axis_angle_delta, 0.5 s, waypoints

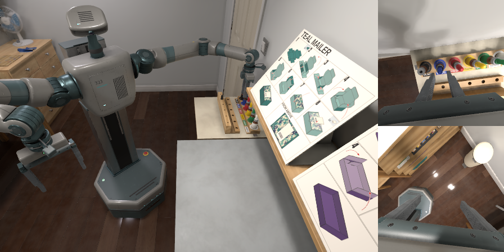R 437 -372 235, 0 0 -100, 0 -100 0, 128. L 460 738 107, 0 0 -100, 75 -66 0, 38. Base. Camera 1061 -334 856, -55 51 -66, 68 73 0

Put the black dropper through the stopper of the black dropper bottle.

right position: -0.1 -0.1 0.0; rotation: 0.57 -0.82 -0.01 0.1
left position: -9.7 -10.8 -1.6; rotation: -0.51 0.64 -0.57 0.2
base: 0.0 0.0 0.0
